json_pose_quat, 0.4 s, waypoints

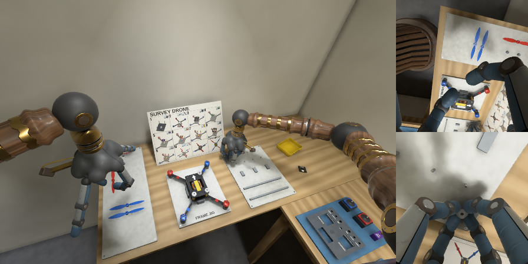R 706 -286 22, 0 0 -100, 33 94 0, 15, tips 0 -17 178, 17 0 178, 0 17 178, -17 0 178. L 495 292 320, 0 0 -100, 54 84 0, 24, tips 0 22 163, 145 0 159, 0 -22 163, -146 0 158. Base. Camera 116 170 852, 68 -28 -68, -33 -94 6
{"right": {"position": [0.706, -0.286, 0.022], "rotation": [0.001, -0.168, -0.986, 0.001], "gripper": 0.015, "thumb": [0.000, -0.017, 0.178], "index": [0.017, 0.000, 0.178], "middle": [0.000, 0.017, 0.178], "ring": [-0.017, 0.000, 0.178]}, "left": {"position": [0.495, 0.292, 0.320], "rotation": [0.001, -0.282, -0.959, -0.002], "gripper": 0.024, "thumb": [0.000, 0.022, 0.163], "index": [0.145, 0.000, 0.159], "middle": [0.000, -0.022, 0.163], "ring": [-0.146, 0.000, 0.158]}, "base": [0.000, 0.000, 0.000]}

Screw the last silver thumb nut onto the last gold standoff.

{"right": {"position": [0.693, -0.246, 0.060], "rotation": [0.001, 0.037, -0.999, 0.001], "gripper": 0.000, "thumb": [0.000, -0.010, 0.175], "index": [0.006, 0.000, 0.172], "middle": [0.000, 0.006, 0.172], "ring": [-0.006, 0.000, 0.172]}, "left": {"thumb": [0.000, 0.023, 0.163], "index": [0.146, -0.001, 0.158], "middle": [0.000, -0.021, 0.163]}}
